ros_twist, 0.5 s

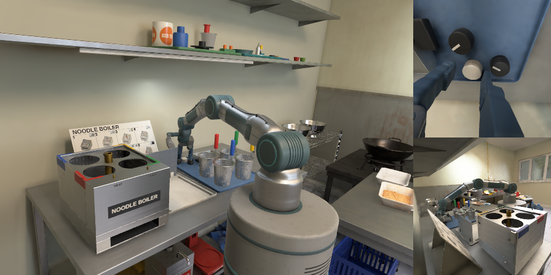R 864 -58 28, 34 -6 -94, 19 98 0, 52. Base. Camera -539 642 602, 82 -51 -27, -51 -86 6

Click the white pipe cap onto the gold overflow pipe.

twist: {linear: {x: 0.001, y: -0.010, z: -0.003}, angular: {x: -0.02, y: 0.01, z: 0.00}}
gripper: {position: 0.012}
cmd_vel: {linear: {x: 0.000, y: 0.000}, angular: {z: 0.000}}
